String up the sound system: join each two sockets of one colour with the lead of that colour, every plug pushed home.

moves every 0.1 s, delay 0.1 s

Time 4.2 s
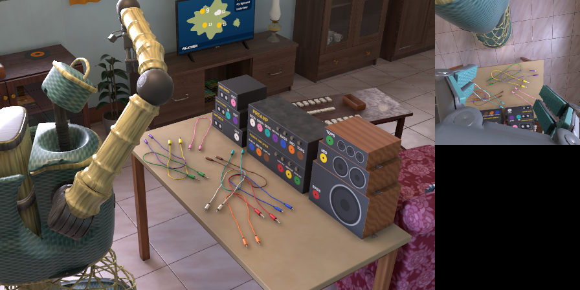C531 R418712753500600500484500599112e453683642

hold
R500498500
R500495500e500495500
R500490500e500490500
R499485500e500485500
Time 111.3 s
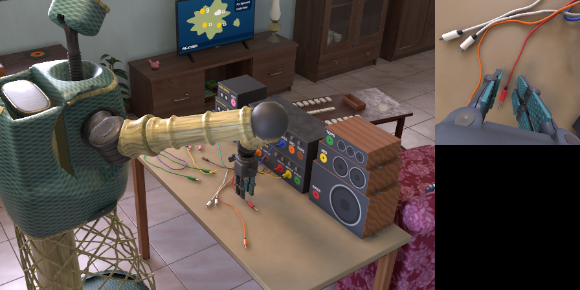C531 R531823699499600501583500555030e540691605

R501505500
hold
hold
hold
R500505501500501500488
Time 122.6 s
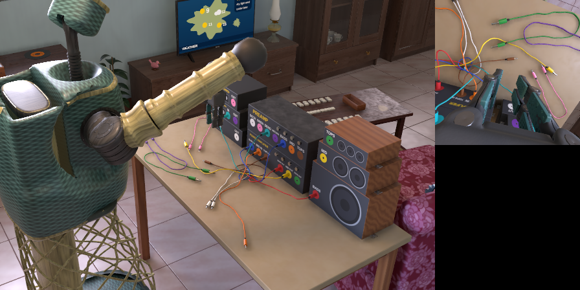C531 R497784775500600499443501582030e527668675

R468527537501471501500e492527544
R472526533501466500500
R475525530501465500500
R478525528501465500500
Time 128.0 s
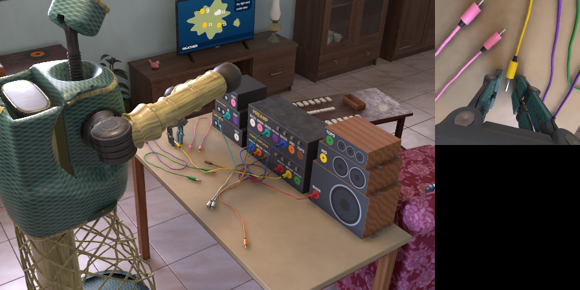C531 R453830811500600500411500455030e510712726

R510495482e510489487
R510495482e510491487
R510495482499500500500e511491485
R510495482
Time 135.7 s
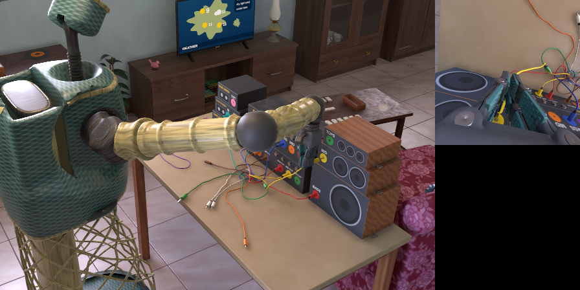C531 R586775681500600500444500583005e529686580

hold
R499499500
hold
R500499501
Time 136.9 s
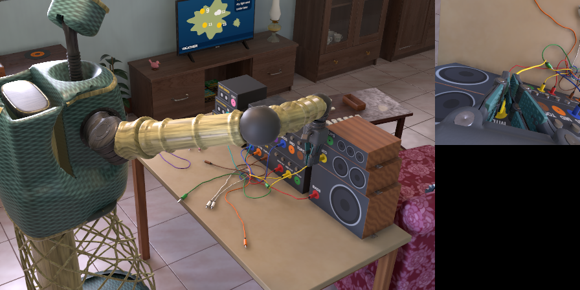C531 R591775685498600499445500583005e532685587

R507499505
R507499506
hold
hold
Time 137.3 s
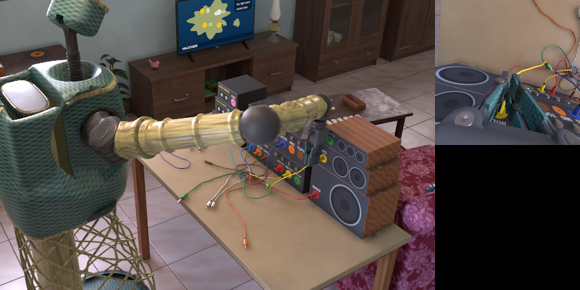C531 R591775685498600499445500583005e532685588

R507499505
hold
R507499506
hold
R503499503
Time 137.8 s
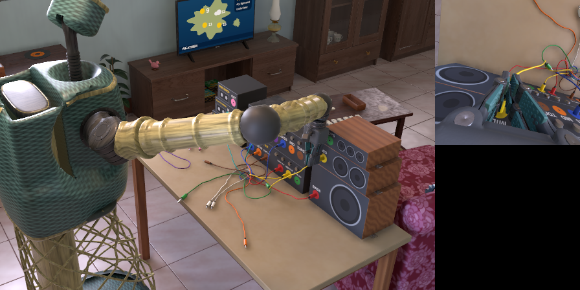C531 R591775685498600499445500583006e533685588

R499499501501500498524
R498499500
hold
R499499499
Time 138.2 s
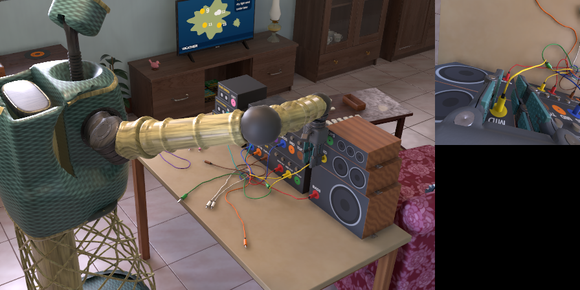C531 R591775685499600499445500583030e532685587

R499497498
R496487498
R489476499
R474471503
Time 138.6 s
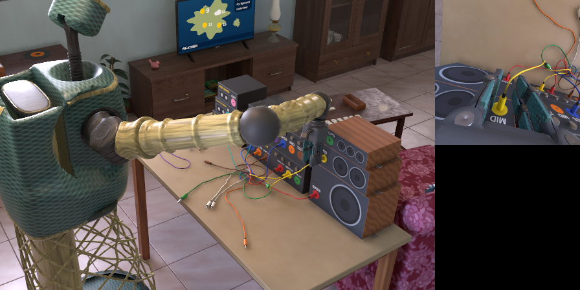C531 R590772684499600500445500583030e531684585

R460477507
R455499511
R454523513
R458540513500504501500
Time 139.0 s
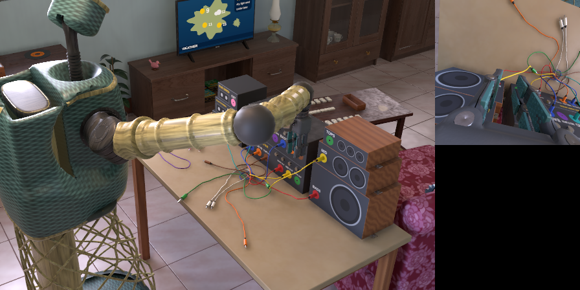C531 R573767687500600500445500583030e528681580

R462546513500508501500
R466548512500515500500
R470550511501521500500
R473552510501524500500
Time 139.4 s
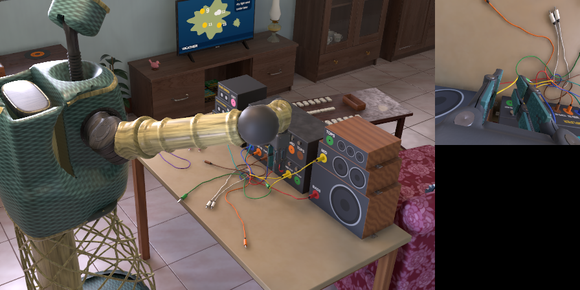C531 R557787692500600499460501592030e530683584

R476553508500524500500
R481549507500521500500
R486542505501516500500
R491532502501510500500
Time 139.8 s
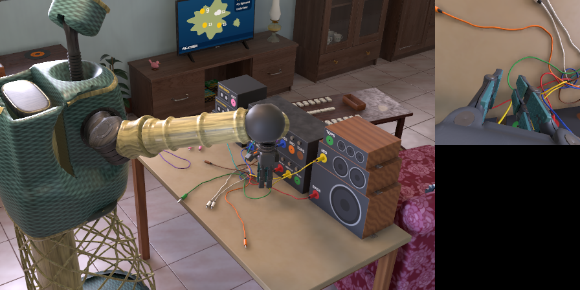C531 R548809696500600499492501600030e536687594

R495521501500505500500
R498511501500502500500
R499505501
hold
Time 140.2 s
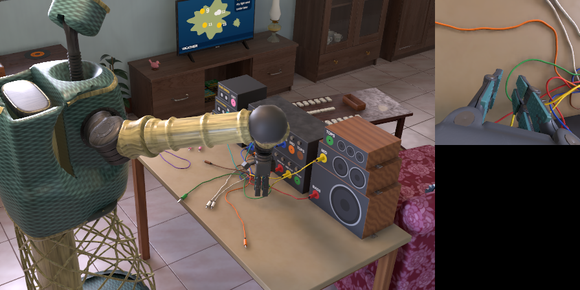C531 R546818696500600500499500600030e538691599

hold
R500510500500500500494
R500521500
R500525500
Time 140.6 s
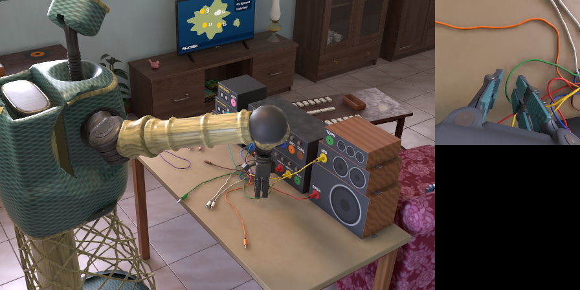C531 R546821696500600500499500600025e539692600

R500522500
R499513500
R499504500
hold
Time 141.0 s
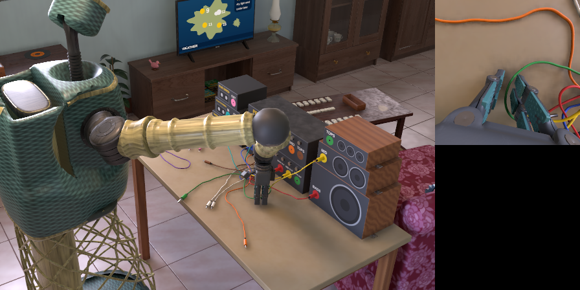C531 R546829696500600500499500600024e541696603

R499500500500500500476
hold
hold
hold
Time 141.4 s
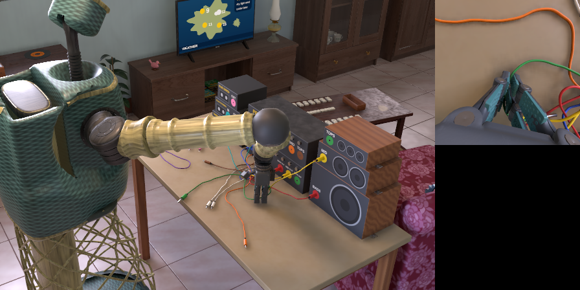C531 R546829696500600500499500600003e541696603

hold
hold
hold
R502499489
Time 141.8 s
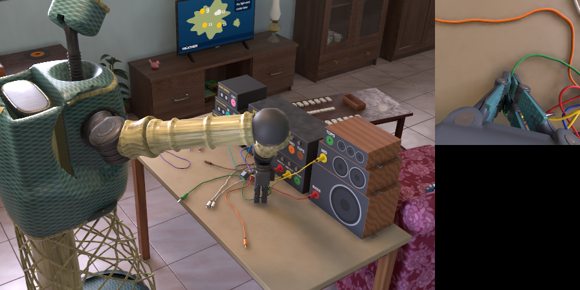C531 R546829696500600500499500600003e541696603

R504498476500499500500
R504497463501492500500
R504498456500484500500
R503499459500477500500
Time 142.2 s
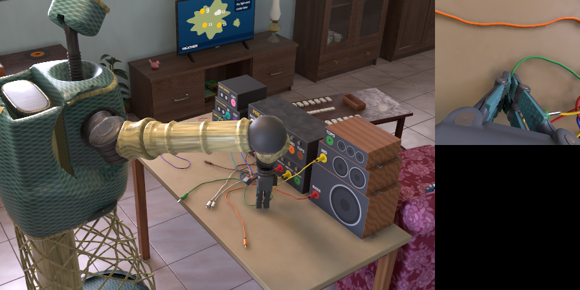C531 R548828684500600501491499600003e538696593

R502500466499471500500
R501500471499469500500e487507470
R500500472499469500500e486509470
R499502468499469500500e483509466
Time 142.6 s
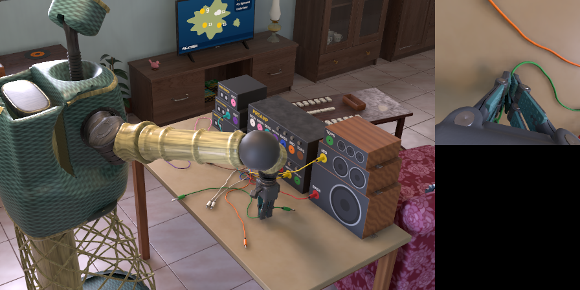C531 R549828669500600500450500587003e531699576

R498503465500471500500e480511464
R497503463500479500500e476514459
R496503463499488500500
R496503470499495500500
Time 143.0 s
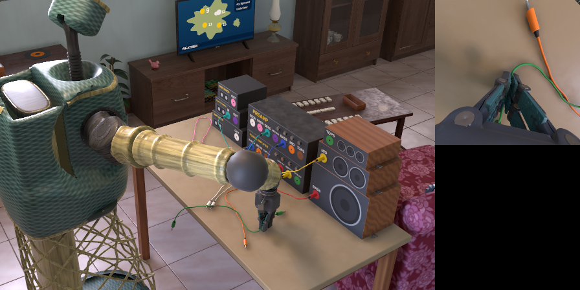C531 R548830654500600501422499563003e522705559

R497502479
R499501489
hold
hold
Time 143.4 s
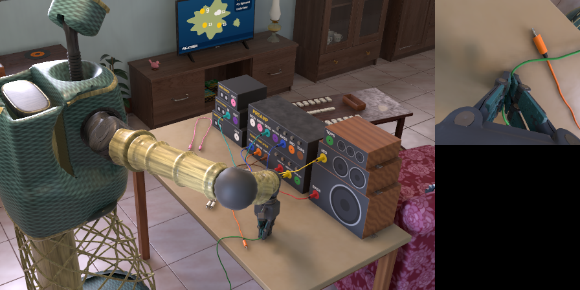C531 R548831646500600500421500561003e515711548

hold
hold
hold
hold
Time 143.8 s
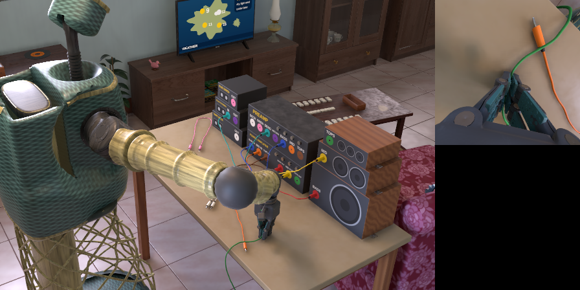C531 R548831646500600500421500561003e515711548

hold
hold
hold
hold
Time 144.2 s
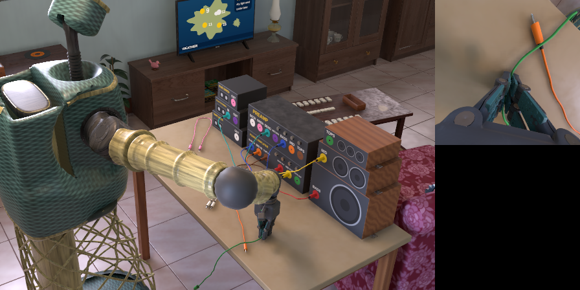C531 R548831646500600500421500561003e515711548

hold
hold
hold
hold
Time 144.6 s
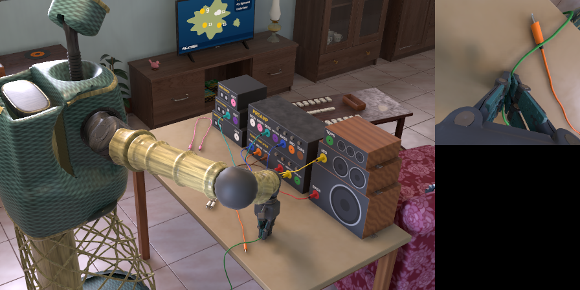C531 R548831646500600500421500561003e515711548

hold
hold
hold
hold
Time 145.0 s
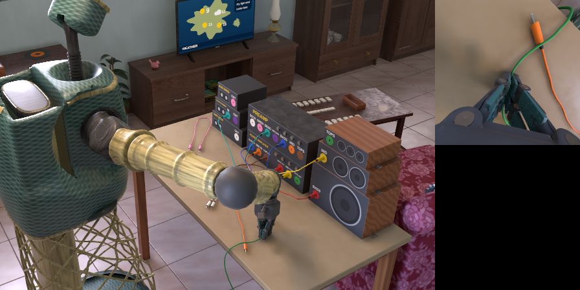C531 R548831646500600500421500561003e515711548

hold
hold
hold
hold
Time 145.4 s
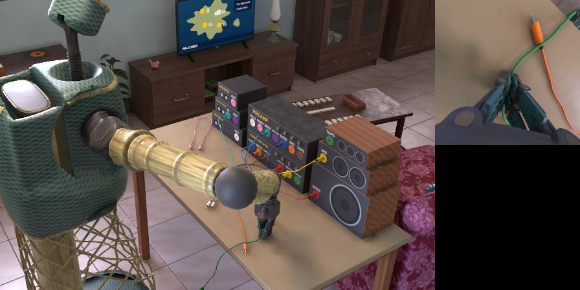C531 R548831646500600500421500561003e515711548

hold
hold
hold
hold
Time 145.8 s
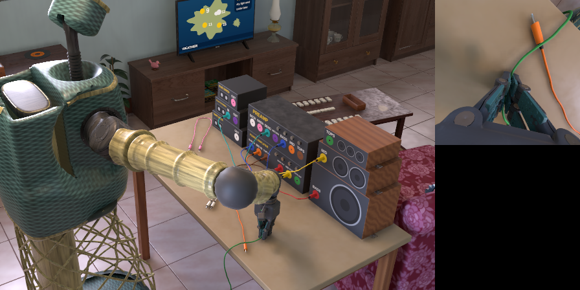C531 R548831646500600500421500561003e515711548

hold
hold
hold
hold
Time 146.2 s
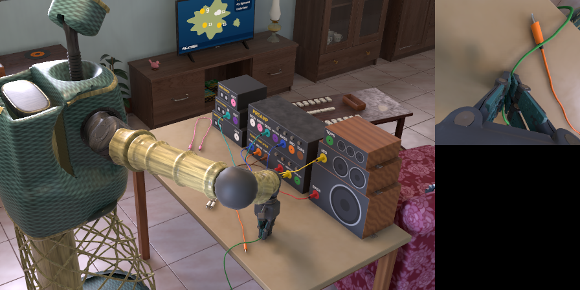C531 R548831646500600500421500561003e515711548

hold
hold
hold
hold
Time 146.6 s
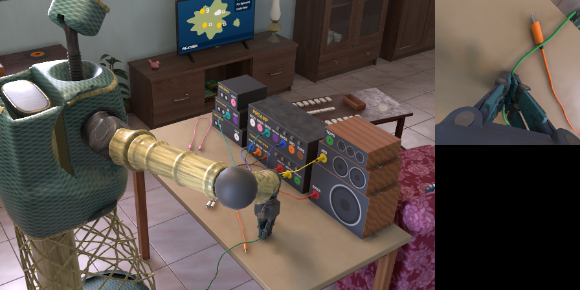C531 R548831646500600500421500561003e515711548

hold
hold
hold
hold
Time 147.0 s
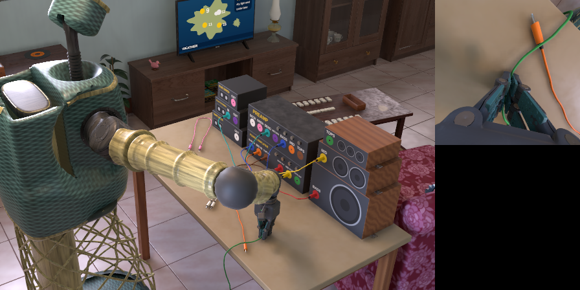C531 R548831646500600500421500561003e515711548

hold
hold
hold
hold
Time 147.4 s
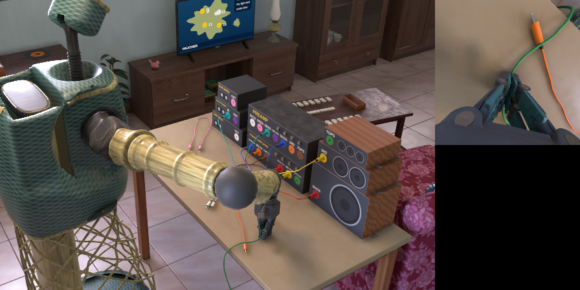C531 R548831646500600500421500561003e515711548

hold
hold
hold
hold
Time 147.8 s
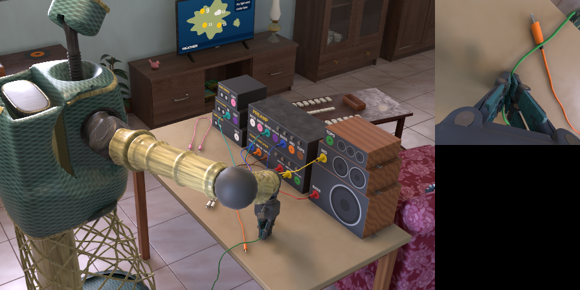C531 R548831646500600500421500561003e515711548

hold
hold
hold
hold
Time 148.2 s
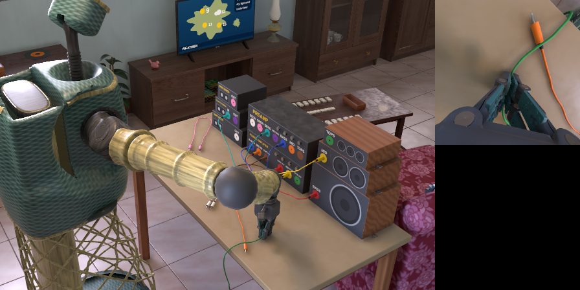C531 R548831646500600500421500561003e515711548

hold
hold
hold
hold
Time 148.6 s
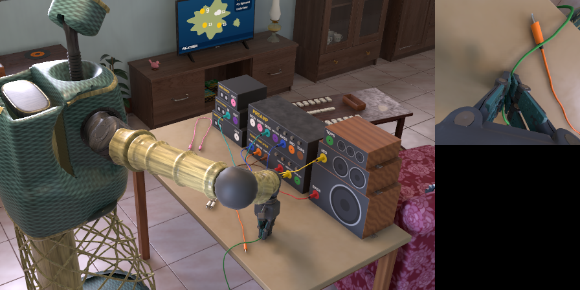C531 R548831646500600500421500561003e515711548

hold
hold
hold
hold
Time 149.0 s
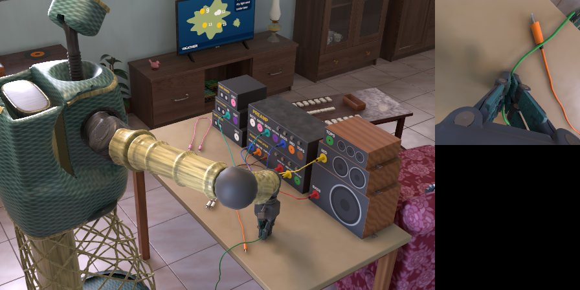C531 R548831646500600500421500561003e515711548

hold
hold
hold
hold
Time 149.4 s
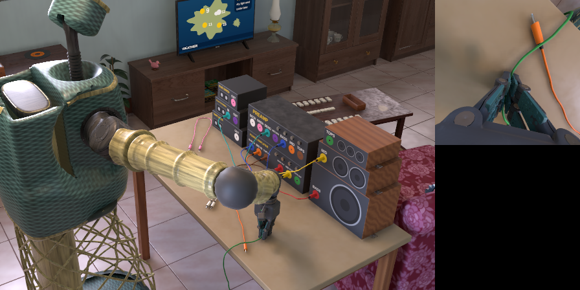C531 R548831646500600500421500561003e515711548

hold
hold
hold
hold
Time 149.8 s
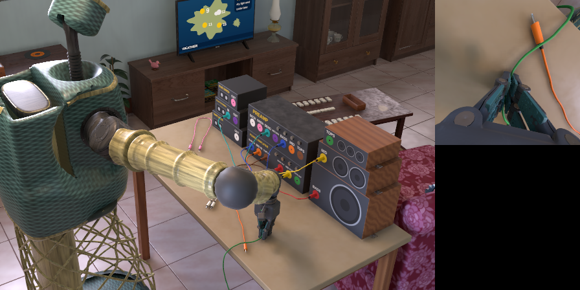C531 R548831646500600500421500561003e515711548

hold
hold
hold
hold
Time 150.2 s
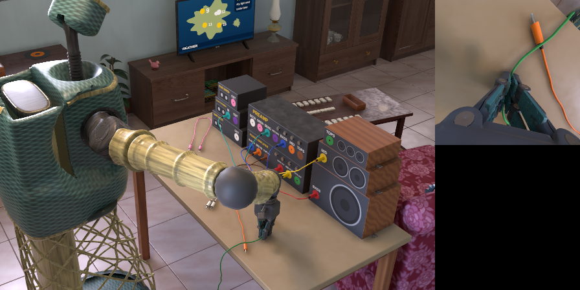C531 R548831646500600500421500561003e515711548

hold
hold
hold
hold
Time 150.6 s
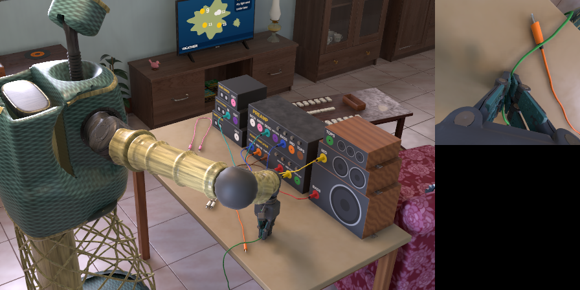C531 R548831646500600500421500561003e515711548

hold
hold
hold
hold
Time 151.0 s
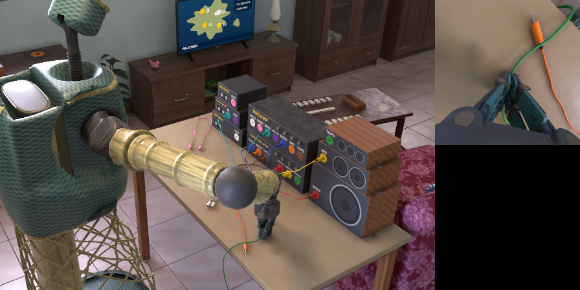C531 R548831646500600500421500561003e515711548

hold
hold
hold
hold
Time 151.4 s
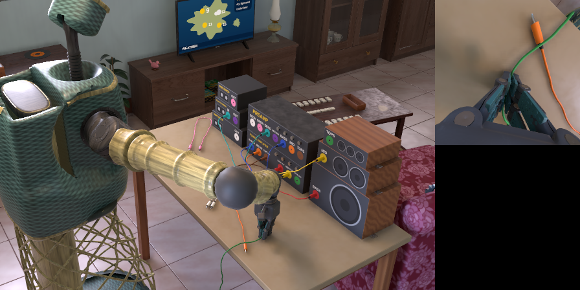C531 R548831646500600500421500561003e515711548

hold
hold
hold
hold
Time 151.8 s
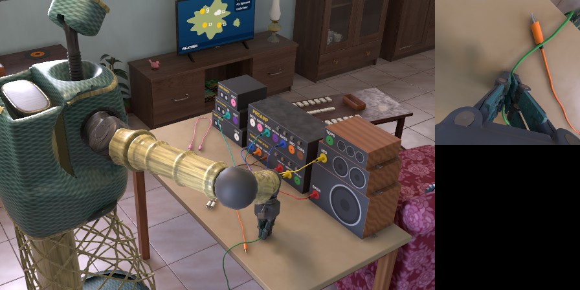C531 R548831646500600500421500561003e515711548

hold
hold
hold
hold
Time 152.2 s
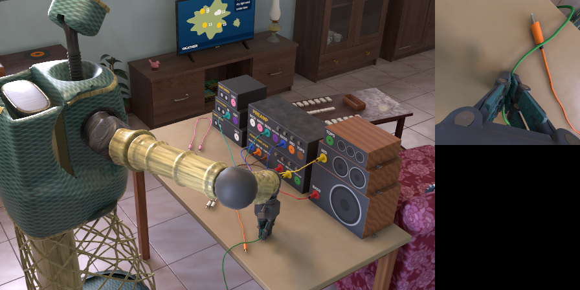C531 R548831646500600500421500561003e515711548

hold
hold
hold
hold
